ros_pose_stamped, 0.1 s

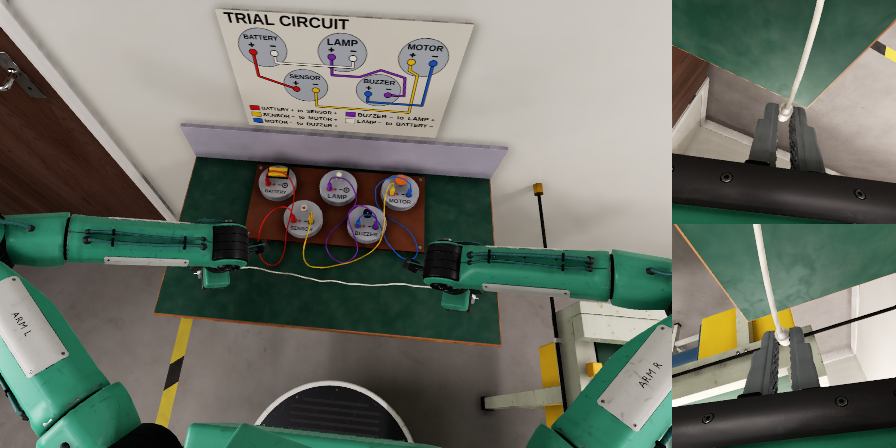R 443 -274 141, 3 -46 -89, 99 -12 9, 11. L 440 317 144, 2 49 -87, -96 -24 -16, 11. Camera 167 -13 1047, 42 5 -91, 10 -100 -1
right_pose: {position: {x: 0.4430, y: -0.2737, z: 0.1411}, orientation: {x: 0.733, y: 0.637, z: -0.145, w: 0.189}}
right_gripper: {position: 0.0108}
left_pose: {position: {x: 0.4404, y: 0.3170, z: 0.1442}, orientation: {x: -0.773, y: 0.581, z: 0.143, w: 0.210}}
left_gripper: {position: 0.0108}

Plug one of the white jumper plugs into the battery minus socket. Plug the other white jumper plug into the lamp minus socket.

right_pose: {position: {x: 0.4749, y: -0.2434, z: 0.1617}, orientation: {x: 0.757, y: 0.629, z: -0.093, w: 0.147}}
right_gripper: {position: 0.0000}
left_pose: {position: {x: 0.4720, y: 0.3046, z: 0.1655}, orientation: {x: -0.810, y: 0.553, z: 0.087, w: 0.178}}
left_gripper: {position: 0.0000}
